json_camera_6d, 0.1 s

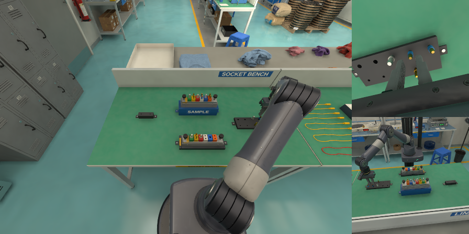R 544 -20 829, 0 63 78, 100 0 0, 22. Base. Head 0 52. Camera 713, 0 -62 -78
{"arm": {"position": [0.544, -0.020, 0.829], "rotation": [0.001, -0.779, 0.627, 1.000, 0.002, 0.001], "gripper": 0.022}, "base": [0.000, 0.000, 0.000], "head": [0.001, 0.900]}

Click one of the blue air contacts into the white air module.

{"arm": {"position": [0.544, -0.016, 0.834], "rotation": [0.001, -0.784, 0.621, 1.000, 0.003, 0.001], "gripper": 0.022}, "base": [0.000, 0.000, 0.000], "head": [0.001, 0.900]}
